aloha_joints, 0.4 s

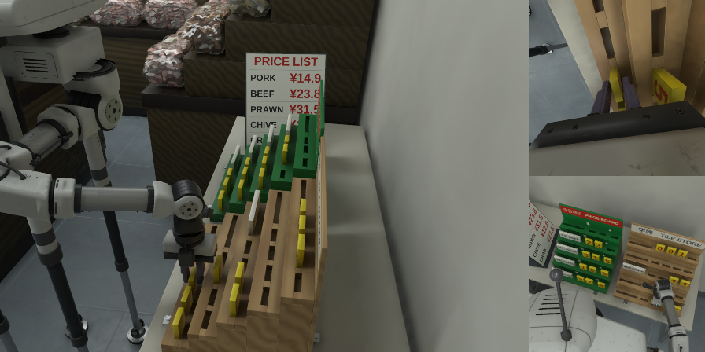R joints 101 91 -103 125 -97 78 -66, 540 -248 66, 0 -1 -100, 100 1 0, 22. Torso joints 685. Base. Camera 761 -900 783, -8 84 -54, 99 11 3
[1.764, 1.596, -1.803, 2.181, -1.692, 1.366, -1.151, 0.20, 0.685, 0.000, 0.000, 0.000]

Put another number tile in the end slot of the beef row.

[1.764, 1.596, -1.804, 2.182, -1.692, 1.366, -1.150, 0.00, 0.685, 0.000, 0.000, 0.000]
